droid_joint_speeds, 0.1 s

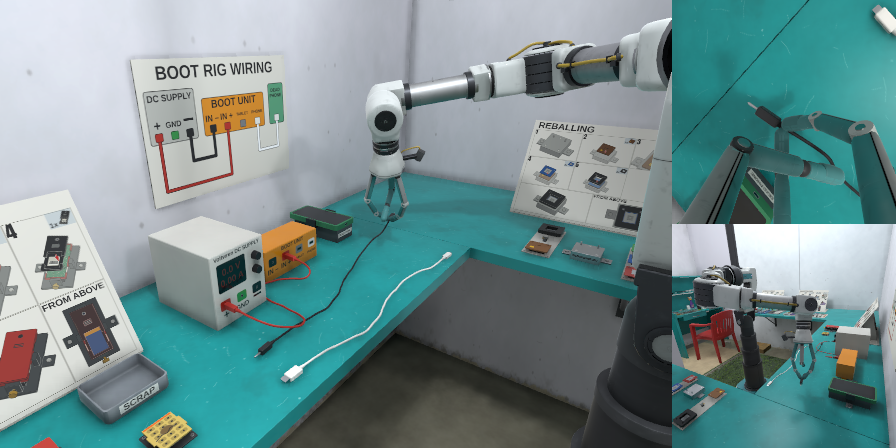R joints 83 45 -94 82 -112 86 110, 606 -323 73, 10 -30 -95, -32 90 -31, 30, tips 0 53 155, 6 1 196, -6 1 196. Torso joints 394. Base. Camera 24 574 487, 60 -71 -38, -76 -65 -1

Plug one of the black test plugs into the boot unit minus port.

[0.01, -0.05, -0.01, 0.13, -0.02, -0.01, -0.08, 0.80, 0.000, 0.000, 0.000, 0.000, 0.000, 0.000, 0.000, 0.000, 0.000, 0.000, 0.000, 0.000, 0.00]
